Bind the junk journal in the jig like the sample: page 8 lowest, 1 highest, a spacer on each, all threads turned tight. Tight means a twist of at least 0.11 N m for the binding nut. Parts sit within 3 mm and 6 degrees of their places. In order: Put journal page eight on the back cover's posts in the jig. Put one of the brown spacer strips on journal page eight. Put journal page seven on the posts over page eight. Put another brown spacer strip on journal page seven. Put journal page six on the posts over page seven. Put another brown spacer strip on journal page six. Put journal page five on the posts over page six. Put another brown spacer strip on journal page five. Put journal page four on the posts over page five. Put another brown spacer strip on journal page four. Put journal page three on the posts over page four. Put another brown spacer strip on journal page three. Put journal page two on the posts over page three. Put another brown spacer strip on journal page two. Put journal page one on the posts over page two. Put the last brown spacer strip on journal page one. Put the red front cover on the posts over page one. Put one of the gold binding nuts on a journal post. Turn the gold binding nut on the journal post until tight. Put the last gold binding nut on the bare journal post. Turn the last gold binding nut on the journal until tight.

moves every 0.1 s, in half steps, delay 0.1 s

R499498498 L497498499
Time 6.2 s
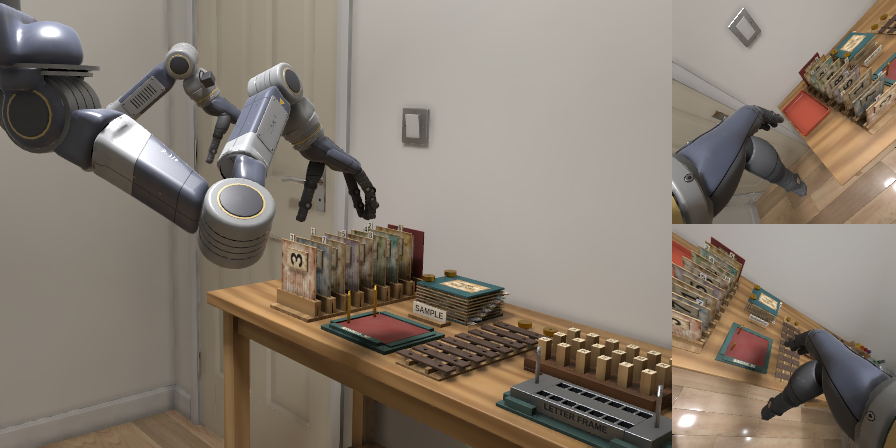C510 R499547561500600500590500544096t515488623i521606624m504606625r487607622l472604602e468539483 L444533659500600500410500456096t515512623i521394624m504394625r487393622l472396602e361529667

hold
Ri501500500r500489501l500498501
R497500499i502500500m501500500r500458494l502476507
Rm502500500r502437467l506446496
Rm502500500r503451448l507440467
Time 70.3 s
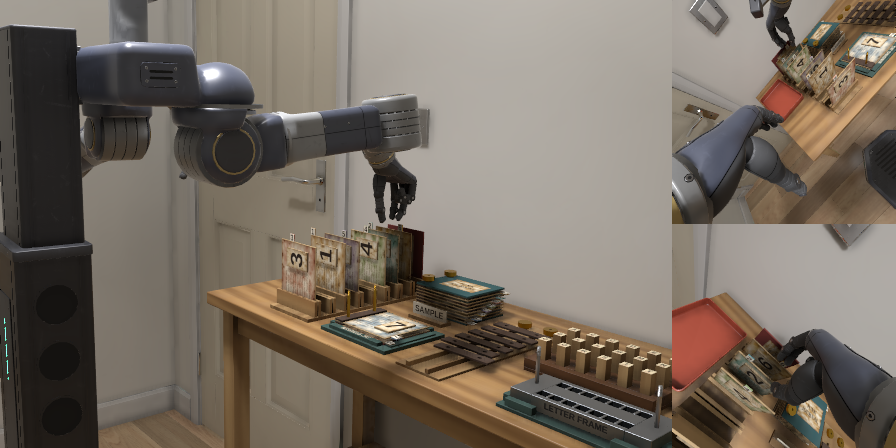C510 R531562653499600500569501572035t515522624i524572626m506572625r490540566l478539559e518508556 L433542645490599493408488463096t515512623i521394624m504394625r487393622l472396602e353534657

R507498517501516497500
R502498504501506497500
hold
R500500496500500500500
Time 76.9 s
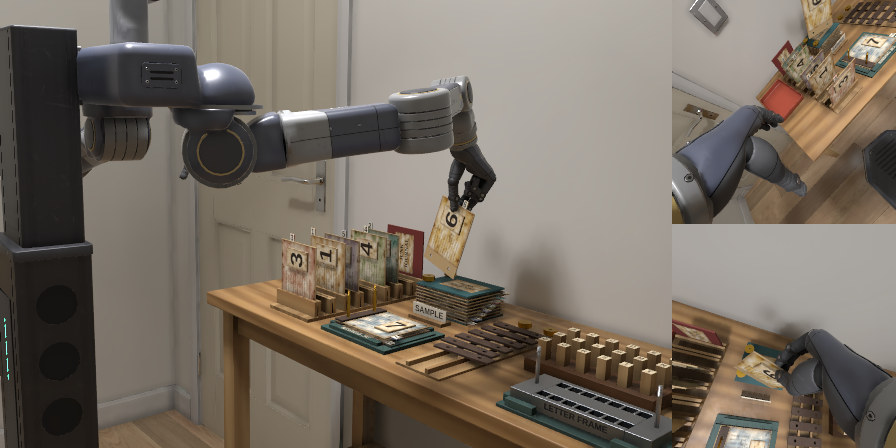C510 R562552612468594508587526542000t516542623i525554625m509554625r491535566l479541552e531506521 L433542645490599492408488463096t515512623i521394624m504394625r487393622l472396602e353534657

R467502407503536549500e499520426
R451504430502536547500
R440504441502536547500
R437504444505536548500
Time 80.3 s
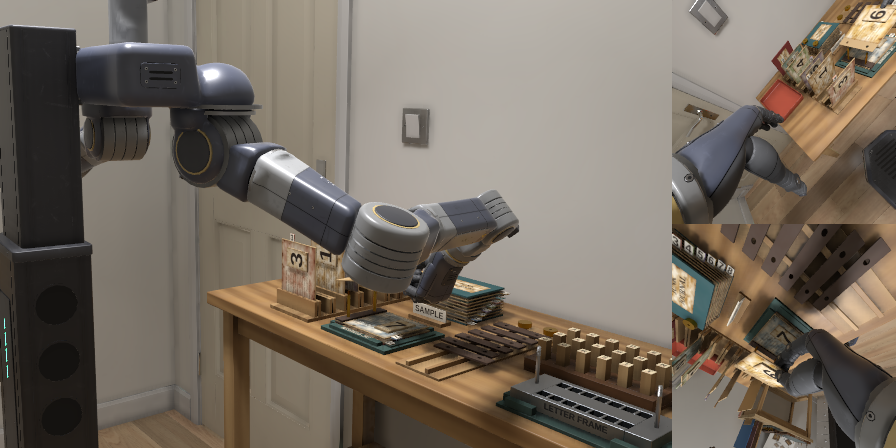C510 R533578573436512576507599491000t516542623i525554625m509554625r491535566l479541552e516544473 L433542645490599493408488463096t515512623i521394624m504394625r487393622l472396602e353534657

R497516499
R497516499
R497514499
R499512498
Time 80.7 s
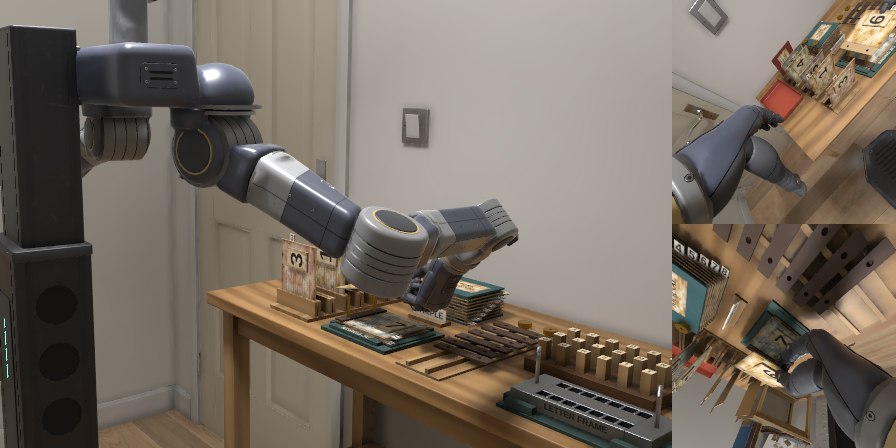C510 R533582573436512576507599490000t516542623i525554625m509554625r491535566l479541552e515545474 L433542645490599493408488463096t515512623i521394624m504394625r487393622l472396602e353534657

R499510498
R498508501
R498508501
R499508498
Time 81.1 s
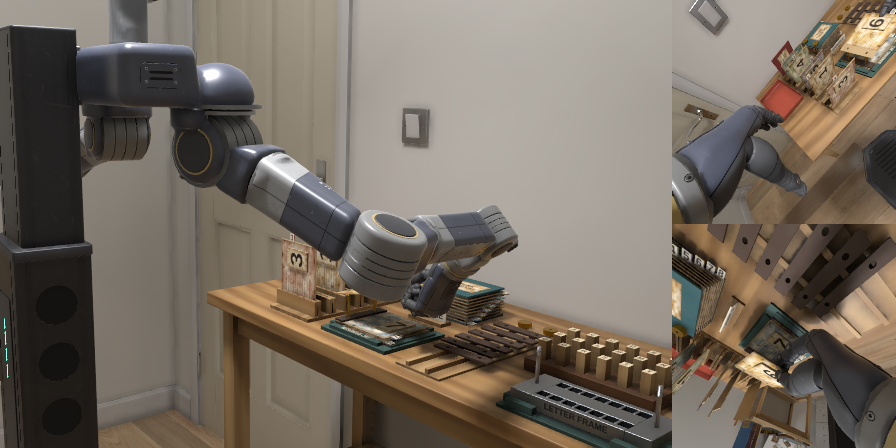C510 R533584573436512576507599490000t516542623i525554625m509554625r491535566l479541552e515546474 L433542645490599493408488463096t515512623i521394624m504394625r487393622l472396602e353534657

R499508498
R497508499
R497510499
R497512499497500499500
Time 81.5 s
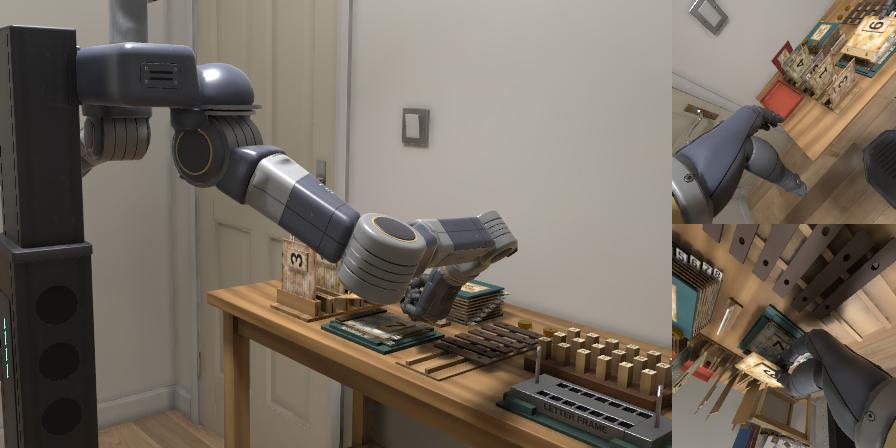C510 R533587573436512576507599490000t516542623i525554625m509554625r491535566l479541552e514548475 L433542645490599493408488463096t515512623i521394624m504394625r487393622l472396602e353534657

R498516501497500497500
R496520502494498496500
R494524502493498494500e507494506
R496520502493500494500
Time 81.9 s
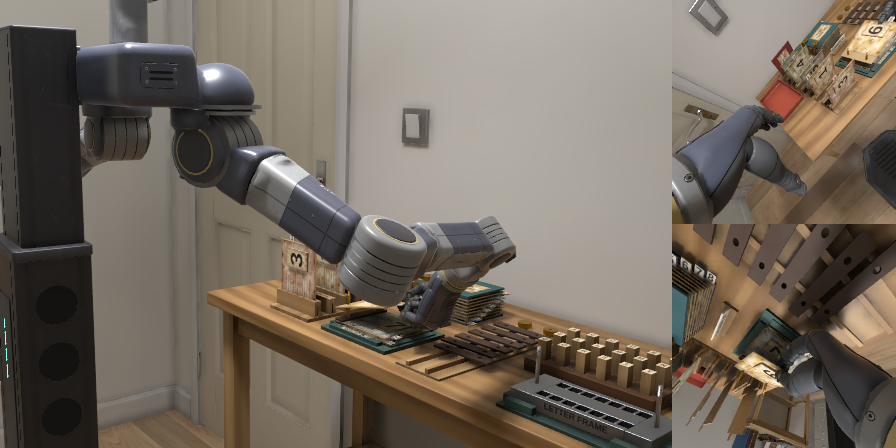C510 R533591573436516575510599487000t516542622i525554625m509554625r491535566l479541552e515547475 L433542644490599493408488463096t515512623i521394624m504394625r487393622l472396602e353534657

R496512502
hold
hold
hold
R498498501499500498500t501512495i498492497m498492496r500499501
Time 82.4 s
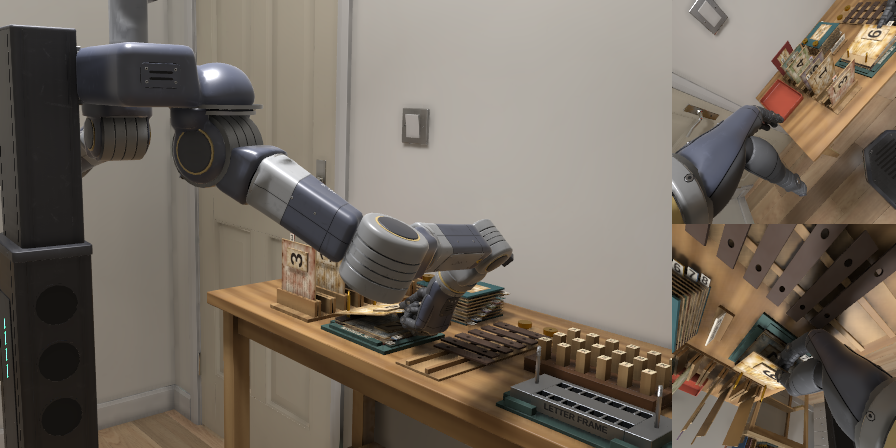C510 R533593573436518575511598485000t516542622i525554625m509554625r491535566l479541552e515547476 L433542644490599493408488463096t515512623i521394624m504394625r487393622l472396602e353534657

Rt500499500i500499500m500499500r500500501
R497498499497500497500t500499500i500502500m500501500r500500499
R497498499493500494500t500498500i500503500m500503500r500501499
R497496499489500489500t500497500i500504500m500504500
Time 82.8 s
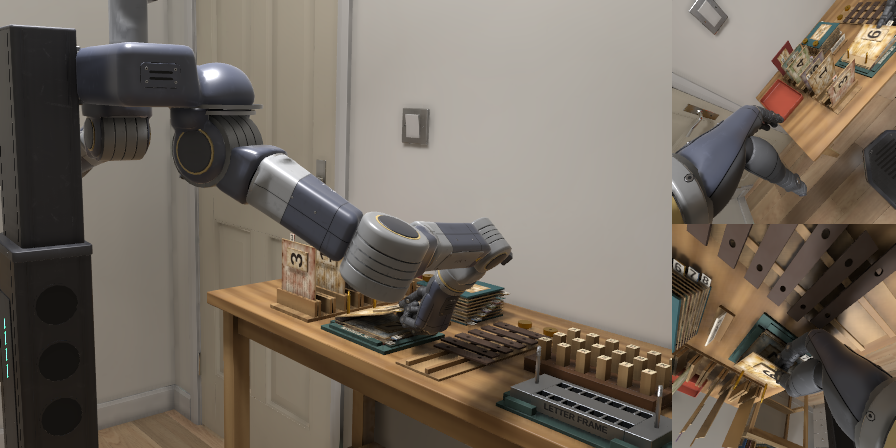C510 R533593573436520574512598484000t516540623i525555625m510555626r491534566l479541552e516547476 L433542645490599493408488463096t515512623i521394624m504394625r487393622l472396602e353534657

R497494499486500487500t499491501i500508500m501510499r500502500l500500502
R502496495483500485500t499485501i499511500m499512499
R507498491484500487500t499489501m498509500l501497503
R511500485488500492500r500502500l500498503
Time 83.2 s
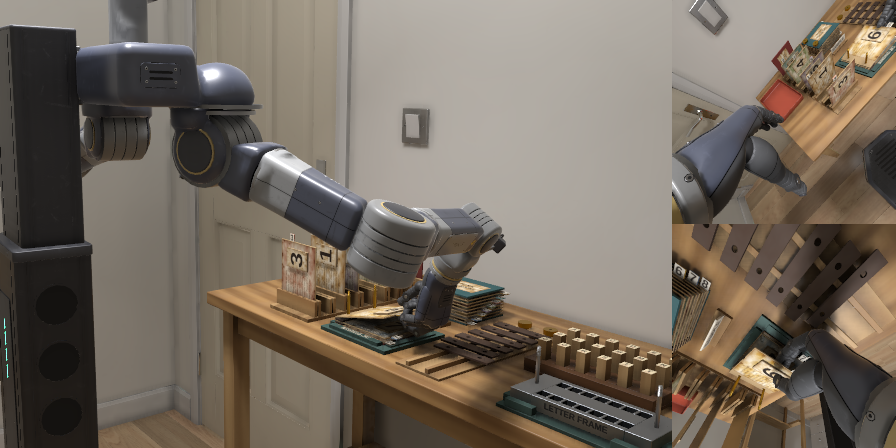C510 R533593572439534571521594474018t516531624i525564625m510565625r491536565l479541554e518542476 L433542645490599493408488463096t515512623i521394624m504394625r487393622l472396602e353534657

R515502479495498493500m498501500l500499503
R517498478502490495500m498500500l500500502
R517490480508478494500r499502500l500500502e503494503
R519474483514462487500e509484507
